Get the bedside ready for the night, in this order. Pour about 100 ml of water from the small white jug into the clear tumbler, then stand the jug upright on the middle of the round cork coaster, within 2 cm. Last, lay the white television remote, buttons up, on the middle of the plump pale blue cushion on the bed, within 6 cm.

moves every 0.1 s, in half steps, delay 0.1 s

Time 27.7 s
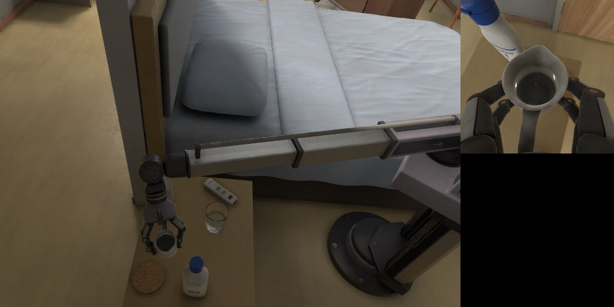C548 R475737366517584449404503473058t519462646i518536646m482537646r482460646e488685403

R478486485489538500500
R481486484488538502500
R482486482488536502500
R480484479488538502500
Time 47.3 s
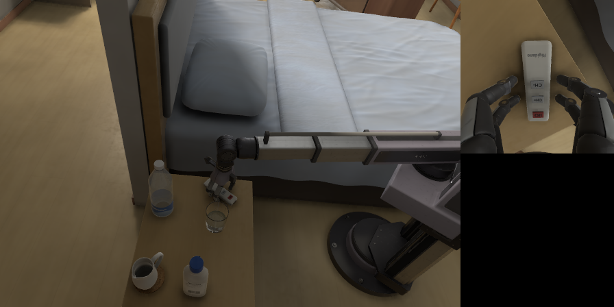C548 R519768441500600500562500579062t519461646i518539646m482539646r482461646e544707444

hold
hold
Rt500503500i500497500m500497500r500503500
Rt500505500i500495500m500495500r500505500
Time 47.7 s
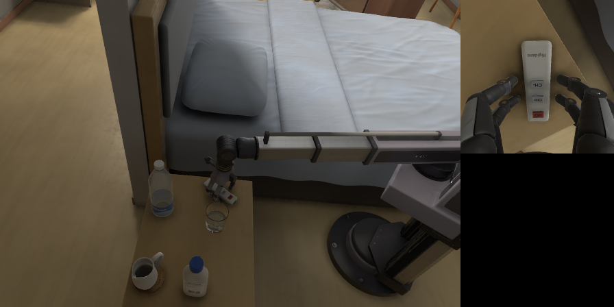C548 R519768441500600500562500579062t519461646i518539646m482539646r482461646e544707444

Rt500505500
Rt500505500i500495500m500495500r500505500
Rt500505500i500495500m500495500r500505500
Rt500505500i500495500m500495500r500505500
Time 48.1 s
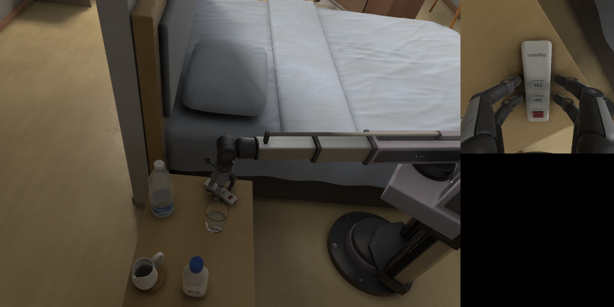C548 R519768441500600500562500579050t519467646i518533646m482533646r482467646e544707444

Rt500505500i500495500m500495500r500505500
Rt500505500i500495500m500496500r500505500
Rt500505500i500495500m500495500r500505500
Rt500499500i500501500m500501500r500505500
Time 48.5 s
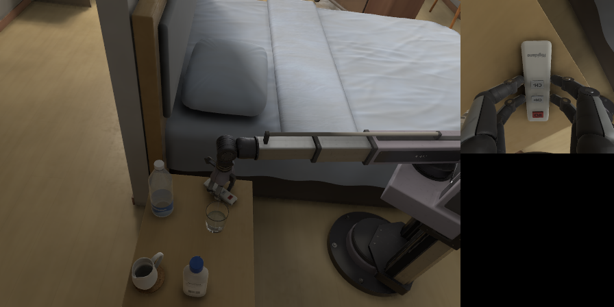C548 R519768441500600500562500579040t519472647i518529647m482529646r482472646e544707444

Rt500505499i500493499m500493499r500506499
Rt500512496i500483495m500483495r500515495
Rt500518494i500474491m500474491r500524491
Rr500525491
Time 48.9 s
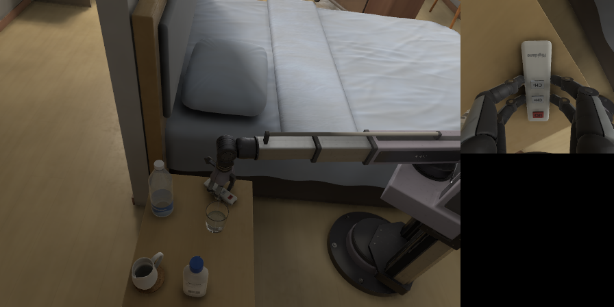C548 R519768441500600500562500579038t519474646i518527646m482527646r482474646e544707444

hold
Rr500524492
hold
hold
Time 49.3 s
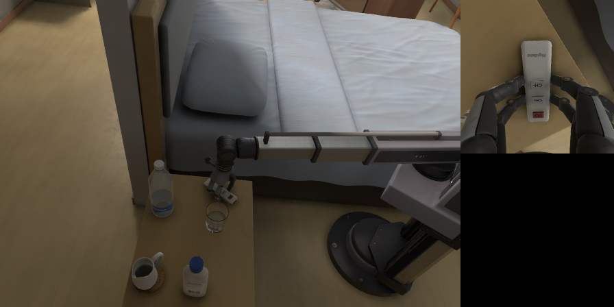C548 R519768441500600500562500579037t519474646i518527646m482527646r482474646e544707444

hold
R500496500
R500488500e500488500
R500474500e500474500
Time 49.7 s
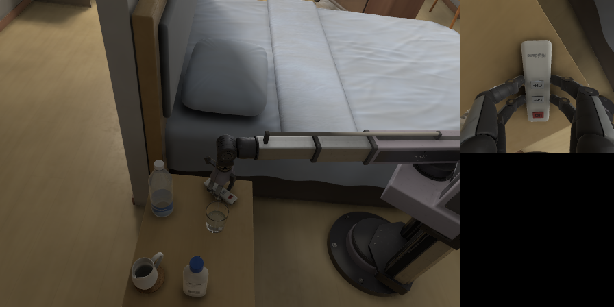C548 R519768441500600500562500579037t519474646i518527646m482527646r482474646e544707444

R500460500e500462500
R500446500e500454500
R500438500e500452500
R500438500e500454500
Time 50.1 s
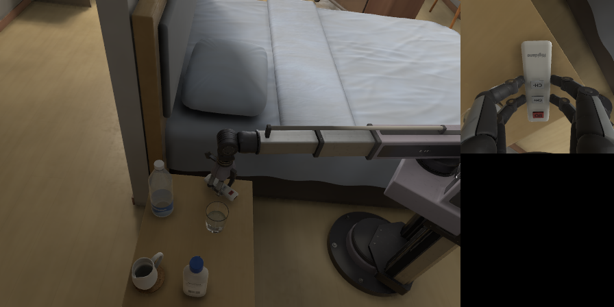C548 R519760441500600500562500579037t519474646i518527646m482527646r482474646e543699444

R500440500e500454500
R500440500e500454500
R500442500e500454500
R500440500e500454500
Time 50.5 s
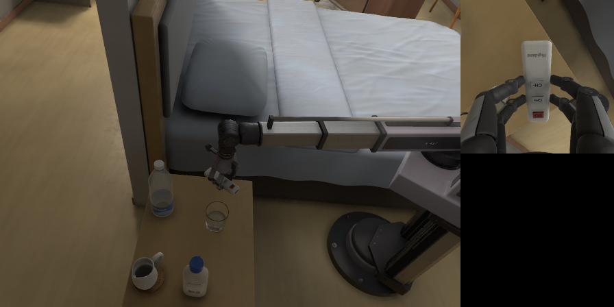C548 R519750441500600500562500579037t519474646i518527646m482527646r482474646e543689444

R500440500e500454500
R500438500e500454500
R500440500e500454500
R500442500e500454500
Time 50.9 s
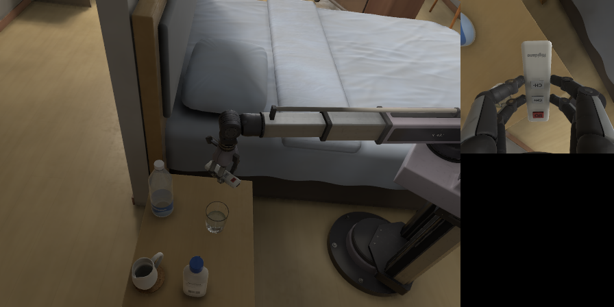C548 R519740441500600500562500579037t519474646i518527646m482527646r482474646e543679444

R500444500e500454500
R500454500e500456500
R500470500e500470500
R500488500
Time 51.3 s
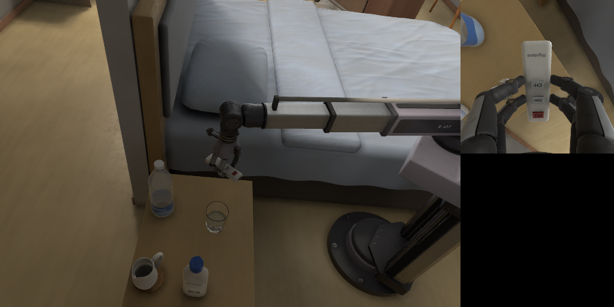C548 R519730441500600500562500579037t519474646i518527646m482527646r482474646e543670444

hold
hold
hold
hold
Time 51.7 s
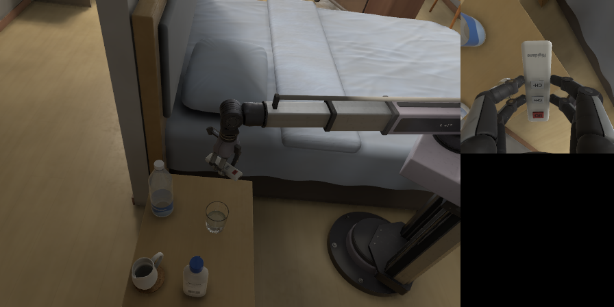C548 R519730441500600500562500579037t519474646i518527646m482527646r482474646e543668444

hold
hold
hold
hold
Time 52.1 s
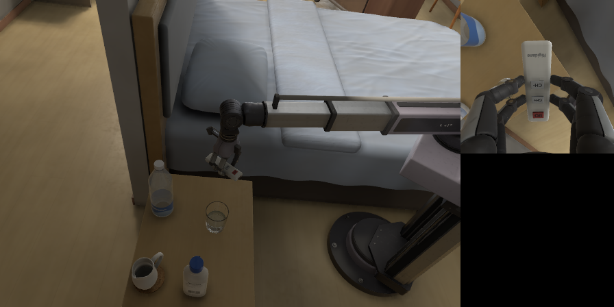C548 R519730441500600500562500579037t519474646i518527646m482527646r482474646e543668444

hold
hold
hold
hold
